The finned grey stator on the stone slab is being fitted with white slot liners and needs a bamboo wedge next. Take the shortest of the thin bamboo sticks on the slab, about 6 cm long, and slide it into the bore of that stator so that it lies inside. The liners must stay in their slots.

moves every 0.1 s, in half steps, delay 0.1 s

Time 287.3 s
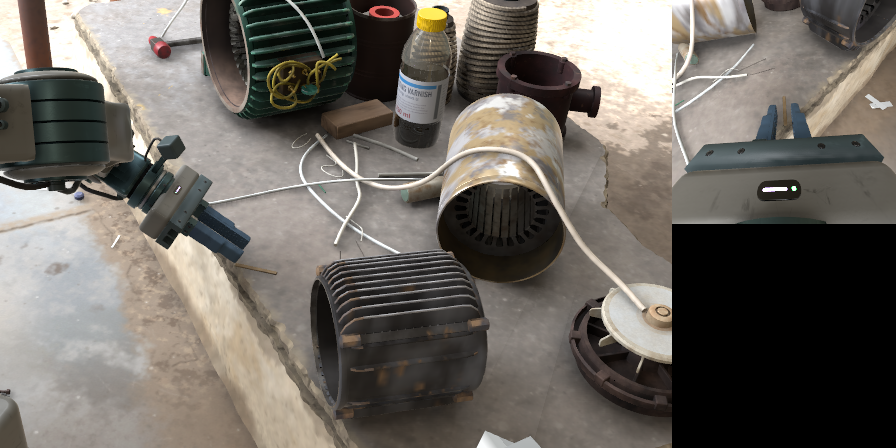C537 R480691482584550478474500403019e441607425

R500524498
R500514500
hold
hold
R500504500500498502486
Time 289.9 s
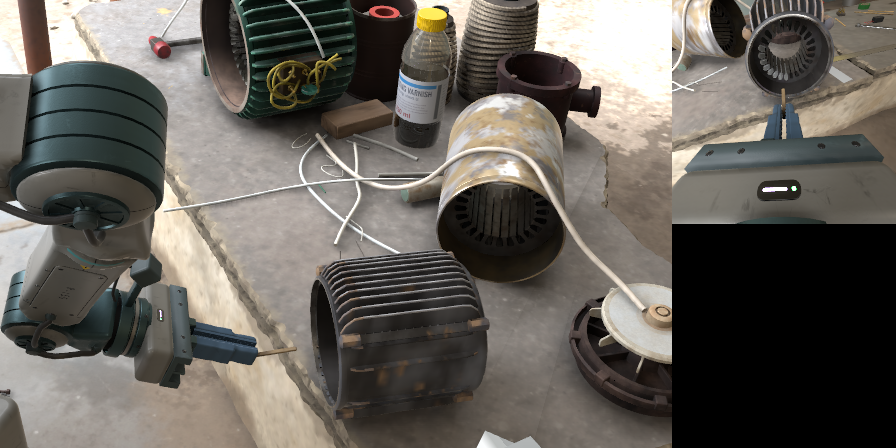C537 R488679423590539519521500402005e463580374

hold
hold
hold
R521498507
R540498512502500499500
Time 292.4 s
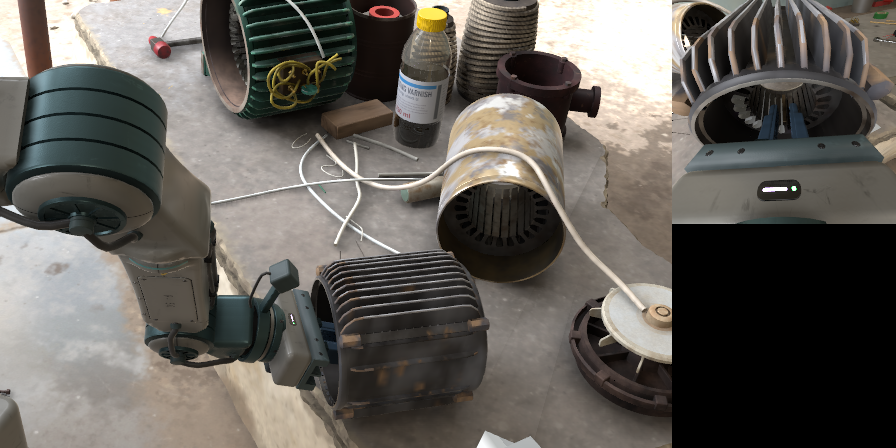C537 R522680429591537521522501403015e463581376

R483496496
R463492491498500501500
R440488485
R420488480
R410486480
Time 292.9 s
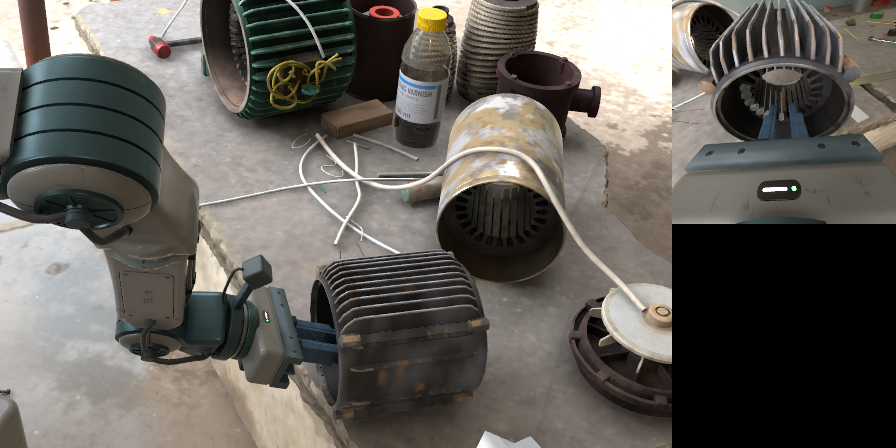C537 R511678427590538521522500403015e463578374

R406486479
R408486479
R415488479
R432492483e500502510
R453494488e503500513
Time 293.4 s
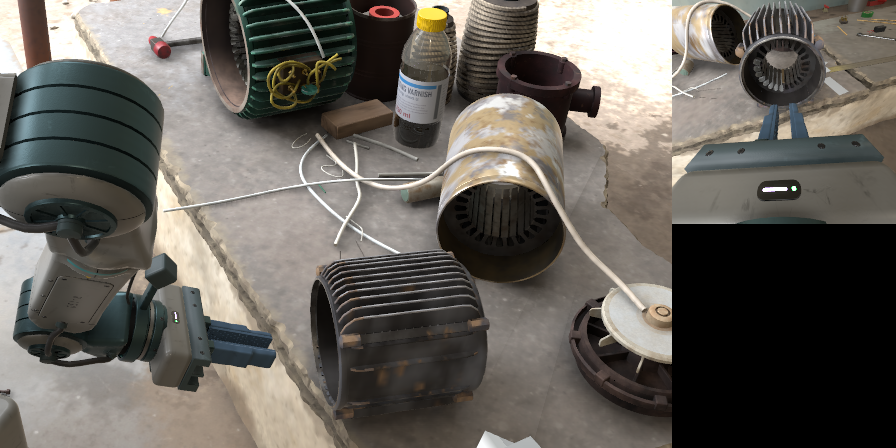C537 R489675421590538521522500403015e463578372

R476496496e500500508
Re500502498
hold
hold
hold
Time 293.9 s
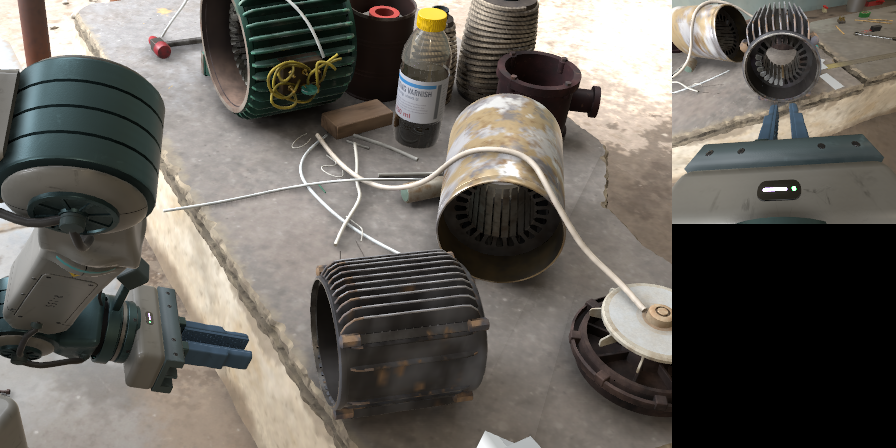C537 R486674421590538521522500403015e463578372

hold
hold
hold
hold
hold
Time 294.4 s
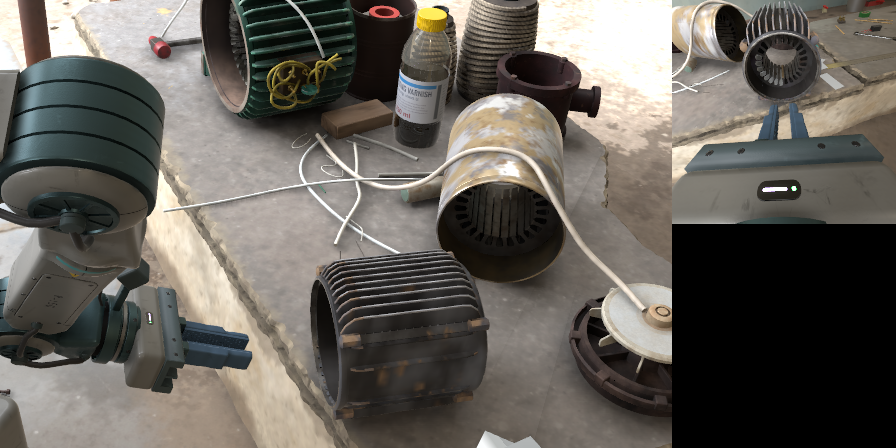C537 R486674421590538521522500403015e463578372

hold
hold
hold
hold
hold
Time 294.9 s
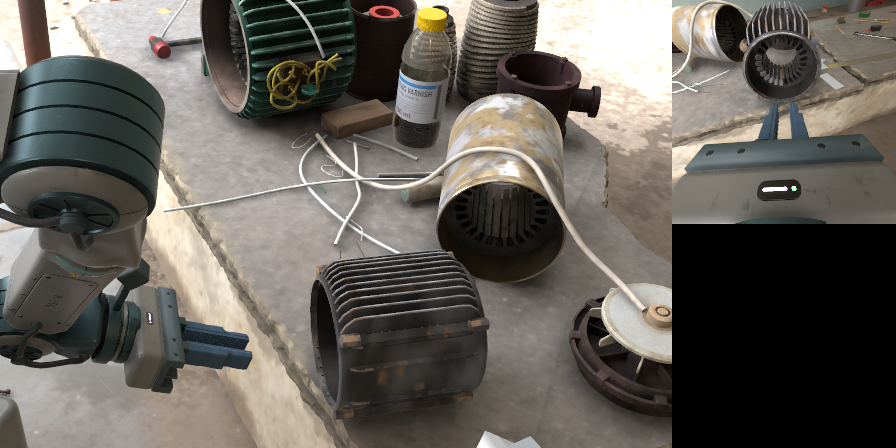C537 R486674421590538521522500403015e463578372

done
